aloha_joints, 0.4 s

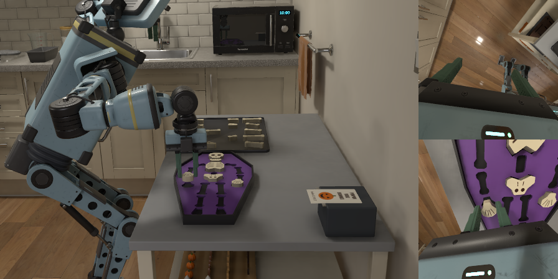R joints 137 122 -97 111 -95 97 -87, 229 -636 54, 0 1 -100, 97 -24 0, 33. L joints 37 120 19 105 126 -102 23, 377 441 321, 0 0 -100, 0 -100 0, 110. Torso joints 315. Base. Camera -89 -1840 555, 29 91 -31, 95 -31 -3
[0.650, 2.098, 0.340, 1.830, 2.202, -1.788, 0.405, 1.00, 2.395, 2.124, -1.700, 1.932, -1.658, 1.694, -1.514, 0.30, 0.315, 0.000, 0.000, 0.000]

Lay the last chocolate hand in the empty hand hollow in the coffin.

[0.651, 2.098, 0.340, 1.829, 2.202, -1.788, 0.405, 1.00, 2.391, 2.127, -1.716, 1.931, -1.662, 1.672, -1.518, 0.26, 0.315, 0.000, 0.000, 0.000]
